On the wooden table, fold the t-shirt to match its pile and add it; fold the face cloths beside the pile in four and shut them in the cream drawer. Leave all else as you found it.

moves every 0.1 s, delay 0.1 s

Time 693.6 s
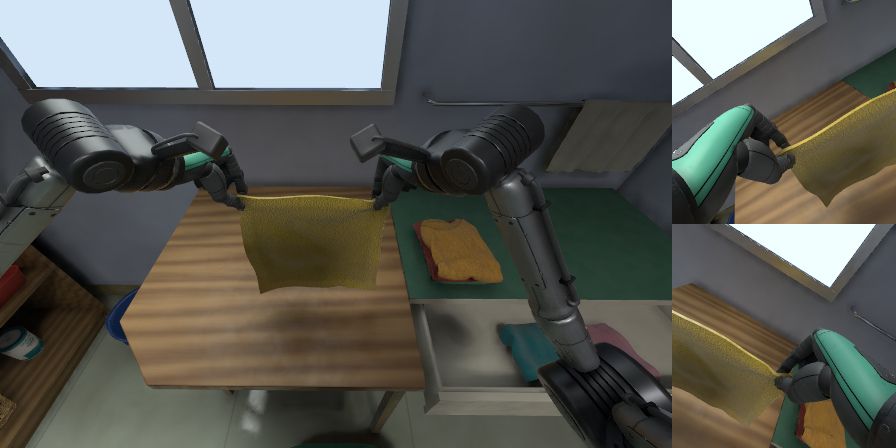C545 R519570331478596516495482598000t514542623i517552625m506545563r490543556l478542551e579591266 L463570331522596516494517402000t516462623i517445625m507455563r490457556l478458551e392572256 E500541

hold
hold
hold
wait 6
R501504499 L500504499
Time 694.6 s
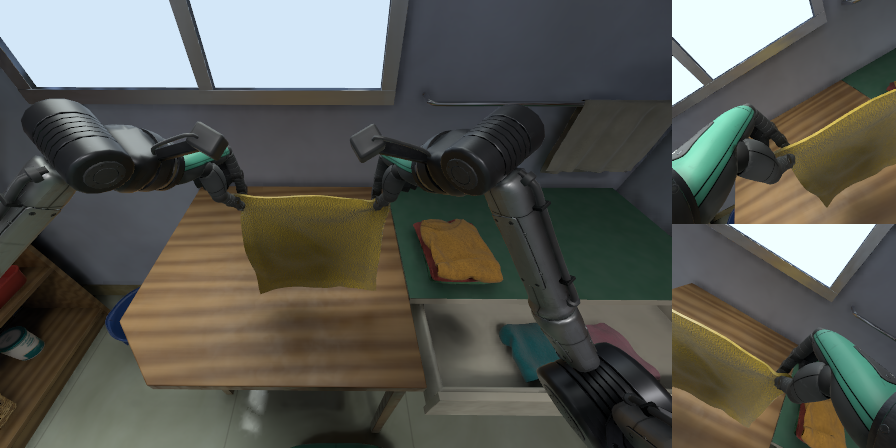C545 R519570331478596516495482598000t514542623i517552625m506545563r490543556l478542551e579591266 L463570331522596516494517402000t516462623i517445625m507455563r490457556l478458551e392572256 E500541

R501510499 L500510499
R500514499 L500514499
R500516498 L500516498
R500516498 L500517499
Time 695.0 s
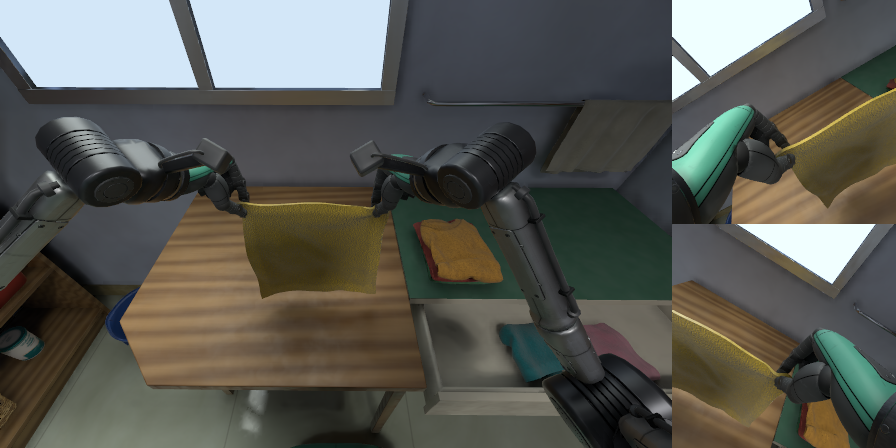C545 R519575331478596516495482598000t514542623i517552625m506545563r490543556l478542551e581592264 L463575331522596516494517402000t516462623i517445625m507455563r490457556l478458551e391573253 E500541

R500516500 L501516500
R500516502499500499500 L500516502
R500516504 L500516504
R500515508500501500500 L500515508
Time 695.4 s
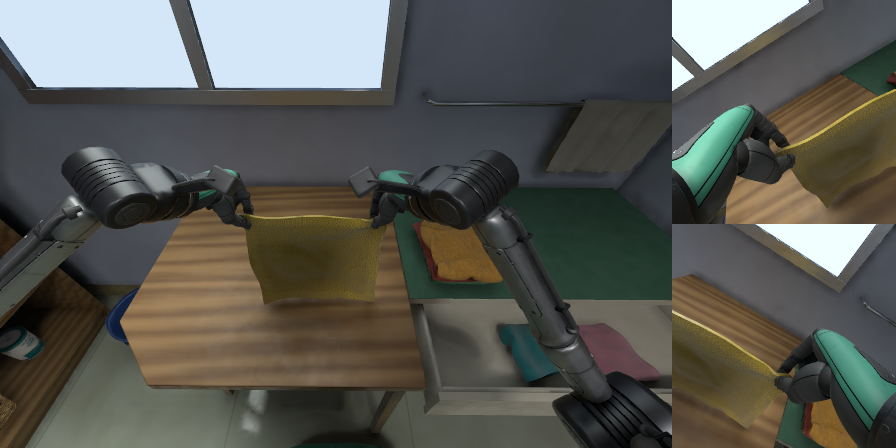C545 R519582331479597515495483598000t514542623i517552625m506545563r490543556l478542551e582594259 L463582332522596516494517402000t516462623i517445625m507455563r490457556l478458551e391575250 E500541

R501513511 L500513511
R501510513500500500500 L500510513
R500507514 L500507514
R500505516499500500500 L500505515499500500500
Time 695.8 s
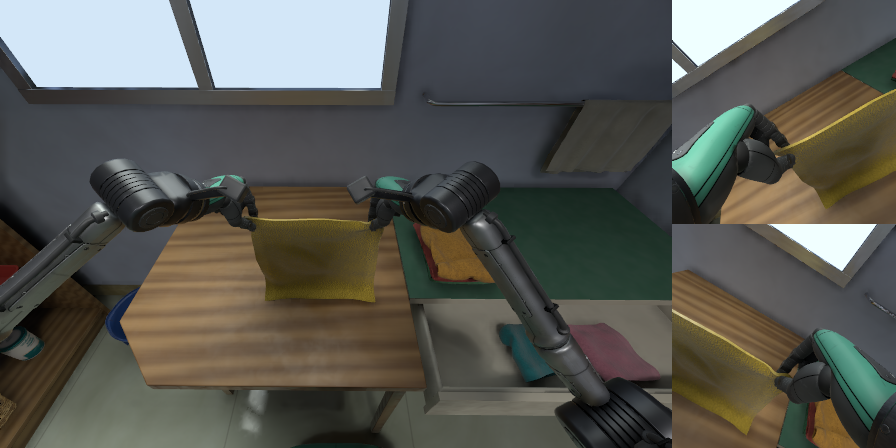C545 R520588336479597515495483598000t514542623i517552625m506545563r490543556l478542551e583595258 L463587337522596516494517402000t516462623i517445625m507455563r490457556l478458551e392577250 E500541

R500503517 L500503517
R500503518499500500500 L500503518499500500500
R500503518499500500500 L500503518499500500500
R500503517499501500500 L500504517499500500500
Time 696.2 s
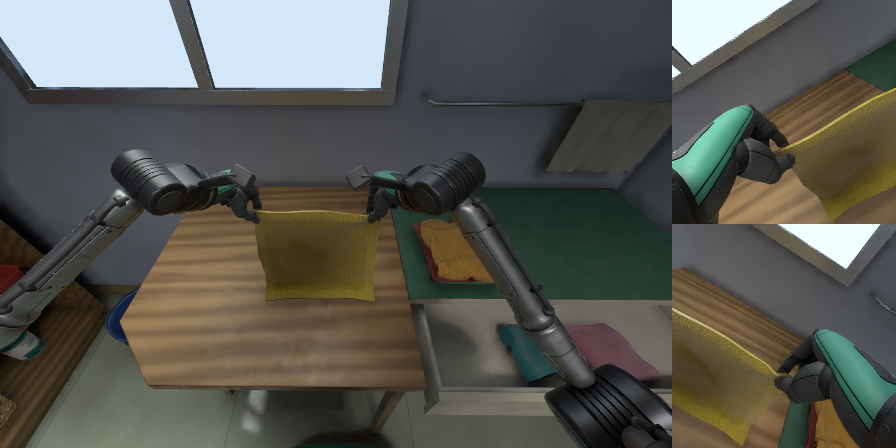C545 R520589344479597513495485599000t514542623i517552625m506545563r490543556l478542551e581594261 L463589344522597514494515401000t516462623i517445625m507455563r490457556l478458551e396578254 E500541

R500505516499501500500 L500504516499499500500
R500507515499500500500 L500506515499500500500
R500508514498500500500 L499508514498500500500
R500509514 L499509514
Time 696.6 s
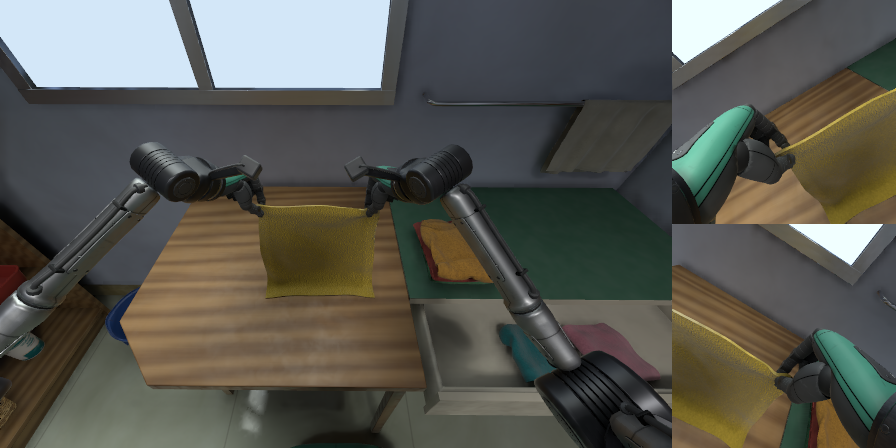C545 R520592351479597511495487599000t514542623i517552625m506545563r490543556l478542551e579592264 L463592351522597511494513401000t516462623i517445625m507455563r490457556l478458551e399579259 E500541

R499510513499500500500 L498511513499500500500
R499512512499500500500 L498512513499500500500
R499512512499500500500 L499512512
R499513512499500500500 L499513512499499500500
